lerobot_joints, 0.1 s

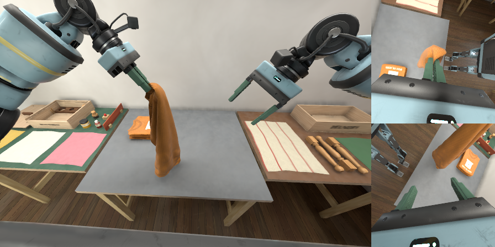R joints 114 49 -79 101 -58 81 -81, 442 -154 419, -3 55 -84, 69 62 38, 86. L joints 106 40 -62 88 -66 93 -35, 484 145 464, 0 -56 -83, -100 2 -1, 4. Torso joints 499. Base. Head 3 41. Camera 123 4 631, 75 4 -66, 5 -100 0
{"right_j1.pos": 113.6, "right_j2.pos": 49.4, "right_j3.pos": -78.8, "right_j4.pos": 101.0, "right_j5.pos": -58.2, "right_j6.pos": 81.5, "right_j7.pos": -80.7, "right_grip.pos": 78, "left_j1.pos": 106.5, "left_j2.pos": 39.6, "left_j3.pos": -61.7, "left_j4.pos": 87.8, "left_j5.pos": -65.9, "left_j6.pos": 93.4, "left_j7.pos": -35.1, "left_grip.pos": 4, "t1.pos": 498.7, "forward.pos": 0.0, "left.pos": 0.0, "turn_left.pos": 0.0, "pan.pos": 3.1, "tilt.pos": 41.0}

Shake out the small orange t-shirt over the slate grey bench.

{"right_j1.pos": 110.8, "right_j2.pos": 51.1, "right_j3.pos": -78.5, "right_j4.pos": 100.6, "right_j5.pos": -55.5, "right_j6.pos": 78.5, "right_j7.pos": -78.0, "right_grip.pos": 78, "left_j1.pos": 107.6, "left_j2.pos": 38.0, "left_j3.pos": -58.7, "left_j4.pos": 85.2, "left_j5.pos": -62.9, "left_j6.pos": 92.3, "left_j7.pos": -34.4, "left_grip.pos": 5, "t1.pos": 498.7, "forward.pos": -0.1, "left.pos": -0.1, "turn_left.pos": 0.0, "pan.pos": 3.1, "tilt.pos": 41.0}
